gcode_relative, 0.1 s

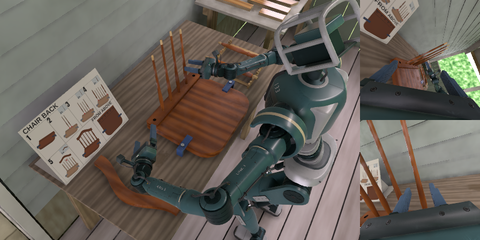R 585 -111 910, 97 20 -12, 20 -98 -2, 46. L 491 371 946, 55 -83 -8, -44 -37 82, 110. Base. Camera -8 919 1951, 33 -53 -78, -84 -54 1

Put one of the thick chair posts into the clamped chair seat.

T1 G91 G1 X-11.6 Y-8.8 Z1.6 A-0.3 B2.1 C-0.2 S46.3
